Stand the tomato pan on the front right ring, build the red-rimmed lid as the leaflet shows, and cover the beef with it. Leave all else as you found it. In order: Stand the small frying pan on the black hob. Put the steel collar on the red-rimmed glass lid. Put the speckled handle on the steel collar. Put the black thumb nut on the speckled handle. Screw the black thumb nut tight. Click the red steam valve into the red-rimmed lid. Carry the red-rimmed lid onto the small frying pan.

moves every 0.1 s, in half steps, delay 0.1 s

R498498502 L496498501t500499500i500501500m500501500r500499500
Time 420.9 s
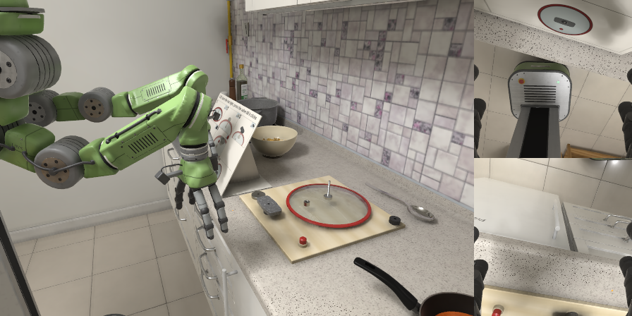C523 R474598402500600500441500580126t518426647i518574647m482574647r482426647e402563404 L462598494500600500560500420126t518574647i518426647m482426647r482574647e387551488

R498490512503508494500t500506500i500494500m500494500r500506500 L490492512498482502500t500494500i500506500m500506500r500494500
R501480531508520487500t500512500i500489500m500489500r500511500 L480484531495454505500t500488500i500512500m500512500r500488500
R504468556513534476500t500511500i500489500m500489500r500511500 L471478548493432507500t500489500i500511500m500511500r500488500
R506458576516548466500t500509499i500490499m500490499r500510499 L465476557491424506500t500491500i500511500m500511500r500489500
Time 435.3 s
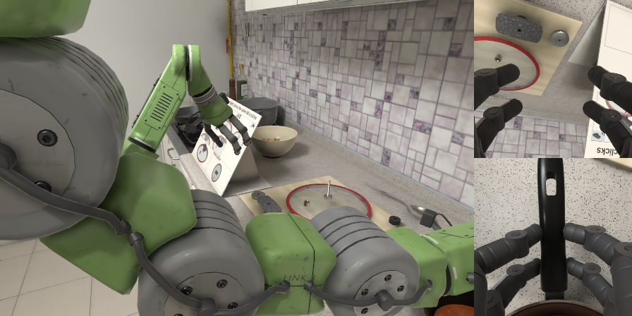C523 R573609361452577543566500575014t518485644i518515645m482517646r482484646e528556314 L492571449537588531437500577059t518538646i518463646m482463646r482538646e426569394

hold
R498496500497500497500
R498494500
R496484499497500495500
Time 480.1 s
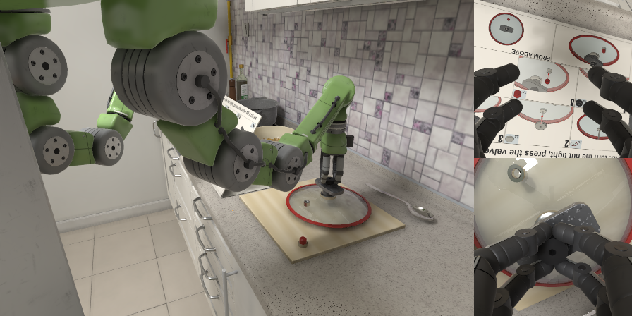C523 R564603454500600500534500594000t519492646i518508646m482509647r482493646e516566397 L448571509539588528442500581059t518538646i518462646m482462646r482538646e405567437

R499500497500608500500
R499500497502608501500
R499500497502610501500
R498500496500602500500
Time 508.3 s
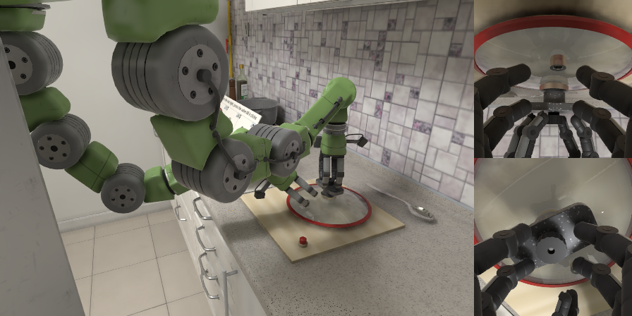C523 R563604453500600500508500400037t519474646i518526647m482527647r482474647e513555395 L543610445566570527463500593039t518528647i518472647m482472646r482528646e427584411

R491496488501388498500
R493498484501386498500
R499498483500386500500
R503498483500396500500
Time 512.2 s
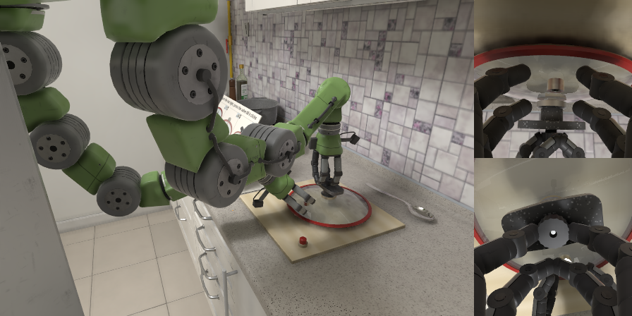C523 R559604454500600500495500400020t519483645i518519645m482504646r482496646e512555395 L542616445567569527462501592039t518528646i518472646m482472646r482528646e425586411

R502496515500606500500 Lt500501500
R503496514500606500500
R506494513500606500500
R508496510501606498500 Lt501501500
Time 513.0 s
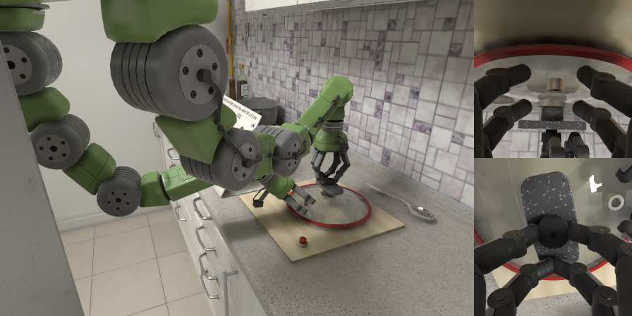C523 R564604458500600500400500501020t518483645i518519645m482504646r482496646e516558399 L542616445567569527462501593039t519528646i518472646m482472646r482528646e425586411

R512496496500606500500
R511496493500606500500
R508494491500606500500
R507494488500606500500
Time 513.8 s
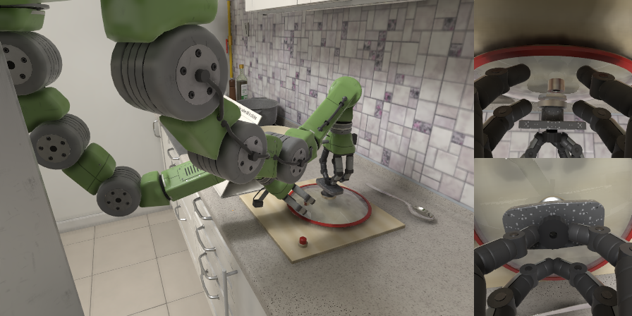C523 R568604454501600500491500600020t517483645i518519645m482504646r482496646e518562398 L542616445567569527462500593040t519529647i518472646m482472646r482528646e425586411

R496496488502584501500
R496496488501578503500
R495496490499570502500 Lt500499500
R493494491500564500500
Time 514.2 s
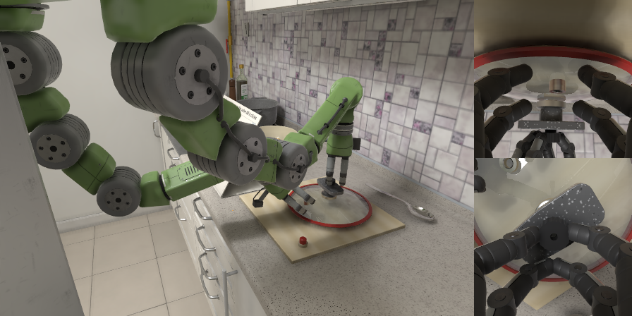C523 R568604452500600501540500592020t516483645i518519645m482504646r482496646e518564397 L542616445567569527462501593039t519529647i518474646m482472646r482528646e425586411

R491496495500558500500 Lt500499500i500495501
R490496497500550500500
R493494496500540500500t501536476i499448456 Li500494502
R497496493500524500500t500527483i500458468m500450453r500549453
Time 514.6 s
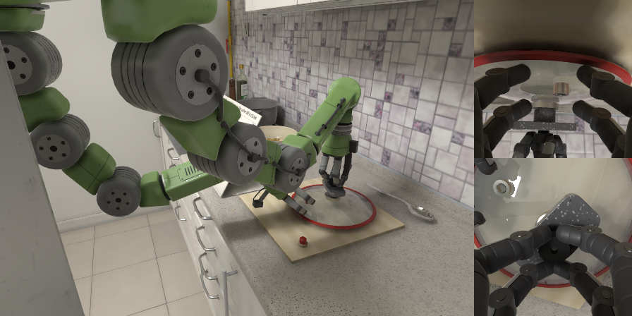C523 R567604451501600500573499568000t519498638i518504639m482503645r482497645e517566396 L541617445567569527462501593040t519528647i518472646m482472646r482528646e425586411

R495496497t499523485i500463469m500450447r500550447 L498504499502500501500
Rt499486509i500511508m500500501r500499502
Rt500490508i500507507
Rt500488507i500513507m500512500r500487501 L497506501
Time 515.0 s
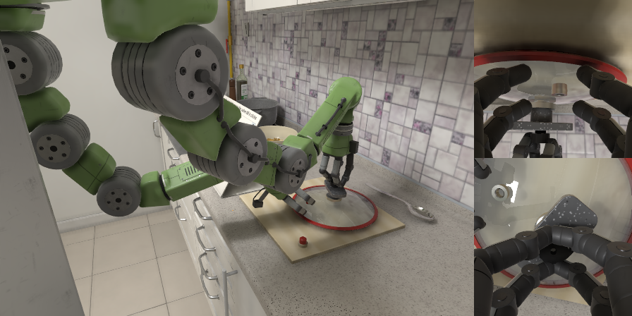C523 R567603451500600501576499565000t518491644i518503641m482505647r482497647e517566396 L542617445567569527462500593039t519528647i518473646m482472646r482528646e425586411

Rt500485503i500522506m500519499r500479499 Li500495501
R496500500497500501500t500486500i500531505m500526497r500471498
R498500499i500530503m500523498r500480499 Li500495501
R500496500i500510500m500509499r500493500
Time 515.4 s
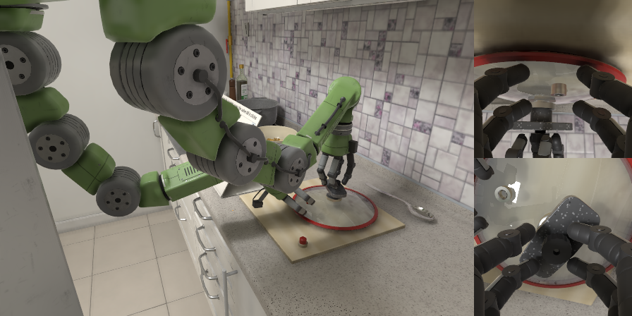C523 R566603450500600500576500565034t519475647i518526647m482525646r482475646e517565396 L541617445567569527462501593041t519528647i518471647m482472646r482528646e425586411

Rt500499500i500497499m500499501r500501501
R498496499m500495501r500503501
R497496498m500496501 Li500498501
Ri500497500
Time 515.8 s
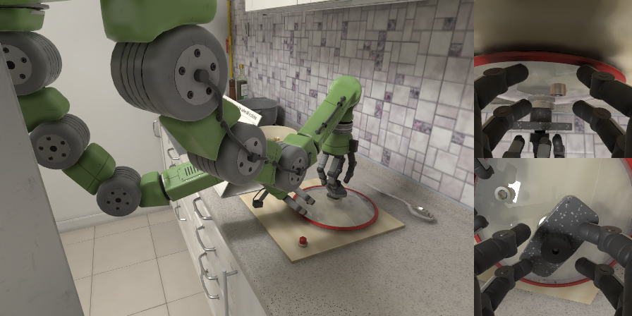C523 R567603451500600500576500565039t519473646i518528646m482528646r482473647e518565396 L542617445567569527462501593042t519528647i518470647m482472646r482528646e425586411

R498496499r500501500 Li500499501
R498496499
hold
Li500500501
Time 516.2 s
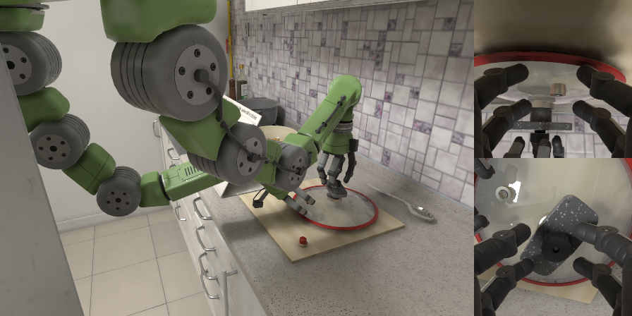C523 R567603450500600500576500565037t519473646i518526646m482527646r482473647e518565396 L542617445567569527462501593041t519528647i518470647m482472646r482528646e425586411

R500498496
R505498491
R509500489 Li500500501
R510502487
R508502486
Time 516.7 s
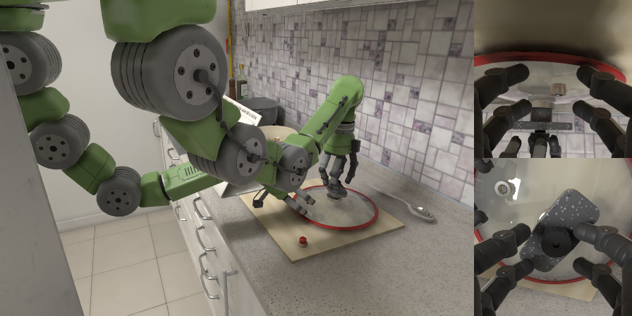C523 R568603449500600500576500565037t519473646i518526646m482527646r482473647e519565395 L542617445567569527462501593041t519528647i518471647m482472646r482528646e425586411

R506502490 Li500501500
hold
R498500499
hold
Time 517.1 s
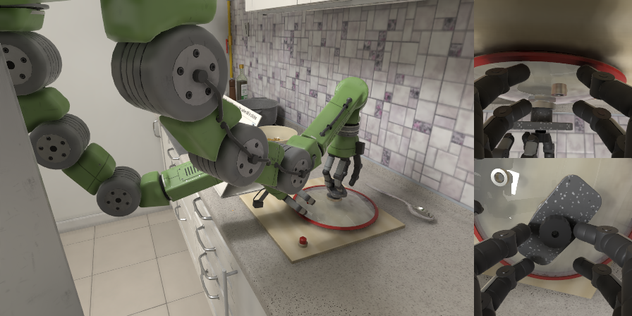C523 R570604447500600500576500565037t519473646i518526646m482527646r482473647e519565395 L542617445567569527462501593040t519528647i518472647m482472646r482528646e425586411

hold
R499498502t500503500i500498500m500498500r500503500
R502498501t500505500i500495500m500496500r500505500
Rm500496500r500505500
Rt500505500i500495500m500496500r500505500
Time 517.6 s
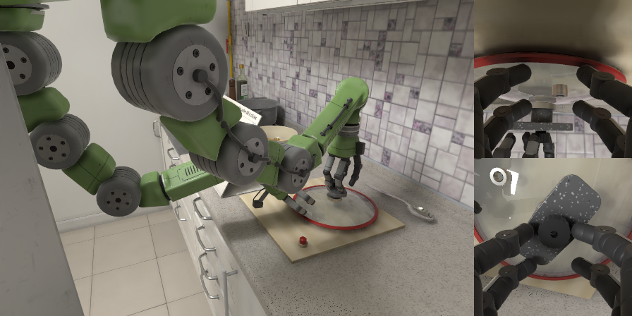C523 R570604448500600500576500565031t519477646i518523646m482525646r482477647e519565395 L542617445567569527462501593039t519528647i518473647m482472646r482528646e425586411

Rt500505500i500495500m500496500r500505500 Li500498500
Rt500505500i500501500m500496500r500505500
R496498500500502500500t500499500i500501500m500496500r500505500
Rt500499500m500496501r500505500 Li500498501
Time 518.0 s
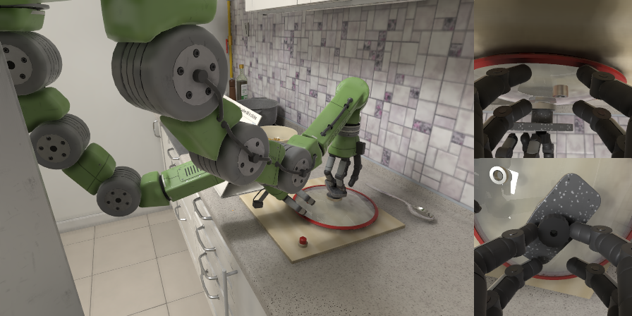C523 R570604448499600500577500564026t519481647i518523647m482519646r482483647e519565395 L542617445567569527462501593039t519528647i518473646m482472646r482528646e425586411

R498498499m500496500r500505500 Li500497501
Rm500495500r500505500
Rm500495500r500505500 Li500497502
Rm500495500r500505500
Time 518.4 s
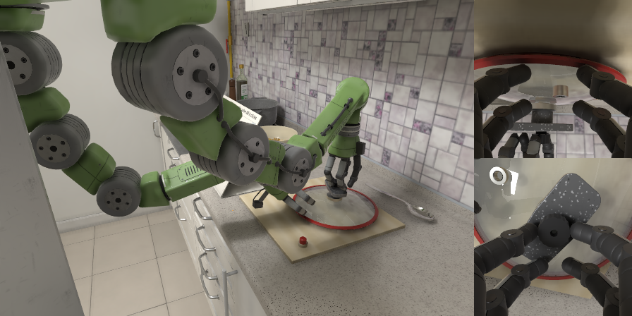C523 R570604448499600500577501564027t519480647i518523647m482514647r482489647e519565395 L542617445567569527462501593039t519528647i518473646m482472646r482528646e425586411

Rm500495500r500505500
R496498500500502500500m500495500r500505500
R496498500500508500500m500495500r500505500 Li500497501
R497498498500514500500m500495500r500503500
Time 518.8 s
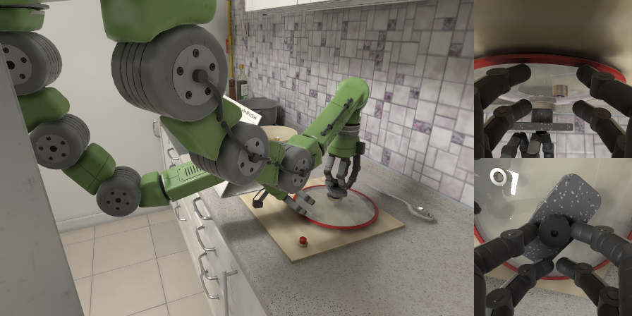C523 R570604448499600500578501562027t519480647i518523647m482509647r482494647e519565395 L542617445567569527462501593039t519528647i518472647m482472646r482528646e425586411

R495498497499520497500t500508497i500488496m500489495r500511495
R495498497499520497500t500526488i500463482m500466478r500534477 Li500497501
R494498499500512500500t500539475i500448462m500452455r500548453
Rt500541471i500445454m500450447r500550445
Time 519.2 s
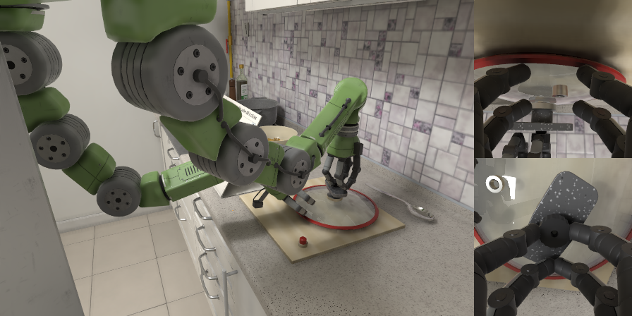C523 R570604447500600500585500552020t518484645i518520646m482506646r482497646e519566395 L542617445567569527462501593040t519528647i518472647m482472646r482528646e425586411

Rm500450448r500550446
Ri500445455m500450449r500549447
Rt500539473
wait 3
Li500497500
hold
hold
R494494499500518500500 Li500497501
R492494498500532500500 Li500498501
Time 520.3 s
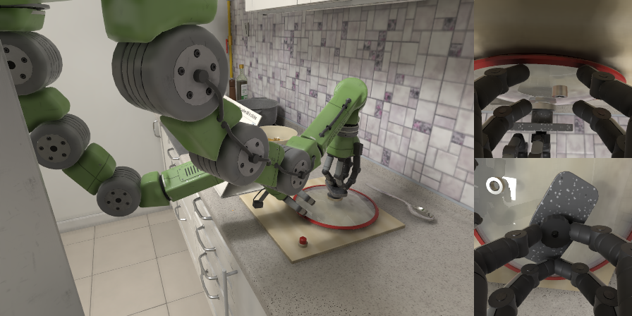C523 R570604447500600500586500551020t518485645i518520646m482506645r482497645e519566395 L542617445567569527462501593041t519528647i518471646m482472646r482528646e425586411

R494494499500524500500
R496494500500510500500
hold
hold
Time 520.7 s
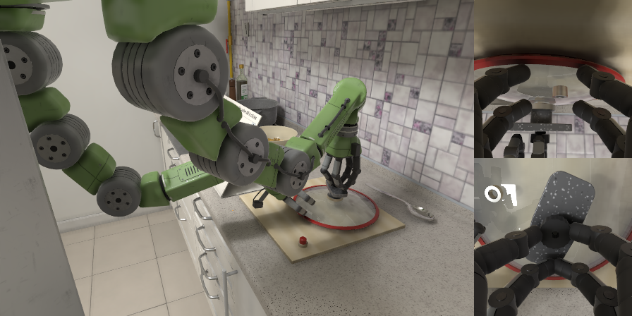C523 R569604447500600499592500539020t517485645i518520646m482506645r482497645e518566395 L542617445567569527462500593039t519528647i518472646m482472646r482528646e425586411

R494494499502518501500
R491494499502530501500
R494494499500524500500 Li500496502
Li500495502
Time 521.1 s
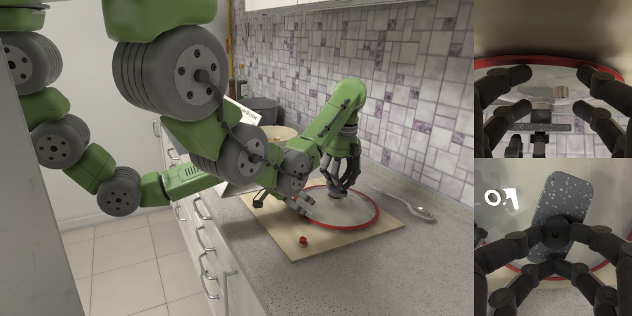C523 R569604447500600500596500528020t517485645i518520646m482506645r482497645e518567394 L542617445567569527462500593038t519528647i518474646m482472646r482528646e425586411

Li500494502
R495496501t503539473i499444454 Li500493502
hold
Li500492502
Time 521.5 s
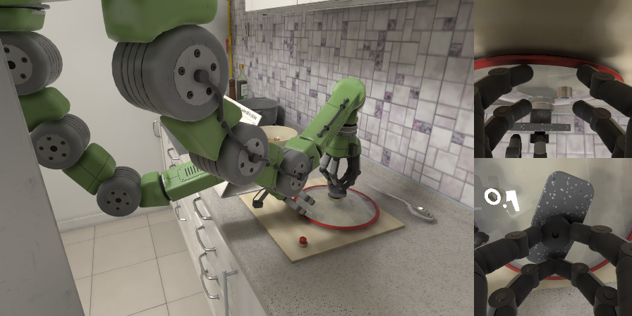C523 R569604447500600499596500526020t518485645i518520646m482506645r482497645e518567395 L542617445567569527462500593037t519528647i518475646m482472646r482528646e425586411

R496494500t501531482i499453469m500458465r500542464 Lt500502500i500489502m500498500r500503500
Rt500511495i499481493m500483491r500517490 Lt500508500i500482501m500492500r500509500
Rt499500500i500500501m500500501r500500501 Lt500513500i500473500m500487500r500514500
Rt500499500i500501500m500501500r500499500 Lt500517500i500465499m500483501r500517501
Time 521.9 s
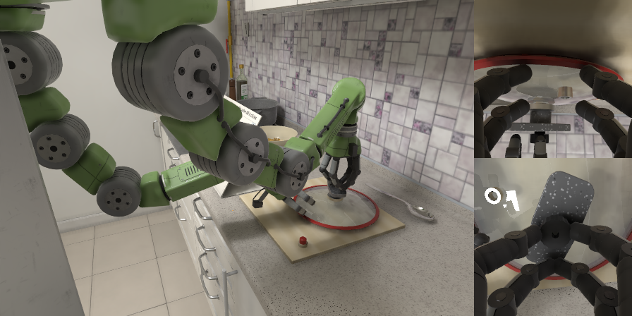C523 R569603447500600499596500526022t517483645i518522646m482507646r482496646e518567395 L541617445567569527462500593055t519535647i518465647m482466646r482535646e425586411

Rt500499500i500501500m500501500r500499500 Lt500517500i500464496m500482500r500518500
Rt501498500i500501499m500501499r500499499 Li500473495m500487500
R497494498t501494500i500504499m500506499r500494499 L498494499i500489497
R497476498t501486500i500511499m500518500r500483500 L497470501i500509502
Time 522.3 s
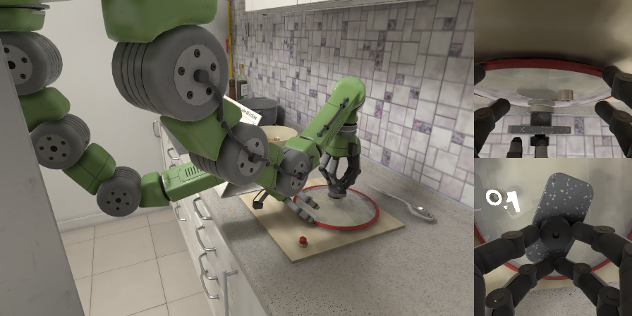C523 R569603447500600500597500526028t518480646i518524646m482510646r482493646e518566395 L542617445567569527462500593106t519552647i518430643m482448647r482552647e425586411

R496458491500496500500t501489501i500509501m500518501r500480501 L489448503500500500500i500516504
R500456458500478500500t500495501i500504501r500484501 L462432512497498505500i500514503
R504468419500456500500t500501500i500499500 L430426523496498511500i500508501
R508482390500440500500t500503500i500496500 L406428532496496514500
